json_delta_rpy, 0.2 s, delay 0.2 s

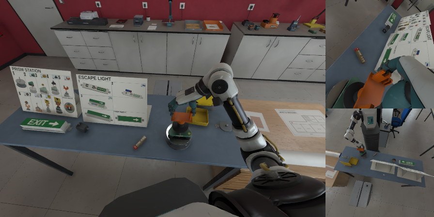R 386 -221 236, 0 0 -100, 38 92 0, 80, tips 15 0 126, 24 96 127, 6 93 125, -10 43 56, -22 42 51. Base. Camera 67 -28 674, 63 -20 -75, -30 -96 0

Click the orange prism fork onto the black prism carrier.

{"arm": {"position": {"x": -0.4, "y": 0.2, "z": -4.9}, "grip": 0.67, "thumb": {"thumb_x": 0.5, "thumb_y": 1.5, "thumb_z": -0.1}, "middle": {"middle_x": -0.5, "middle_y": 1.2, "middle_z": 0.1}}}
